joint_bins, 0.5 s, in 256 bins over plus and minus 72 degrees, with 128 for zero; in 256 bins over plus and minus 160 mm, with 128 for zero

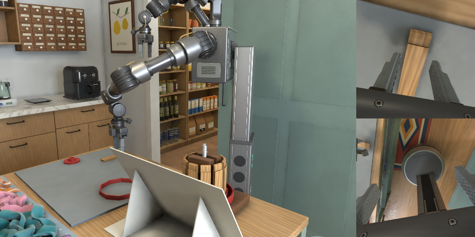R joints 149 -7 -130 100 -31 50 -157, 448 -9 522, 0 0 -100, 0 -100 0, 110. L joints 62 39 -92 86 -67 -20 14, 482 293 56, 0 0 -100, -87 49 0, 43. Torso joints 909. Base. Camera -261 1642 563, 29 -93 -22, -95 -30 0

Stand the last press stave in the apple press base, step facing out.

128 128 128 128 128 128 128 255 127 128 128 127 129 128 127 99 128 128 128 128
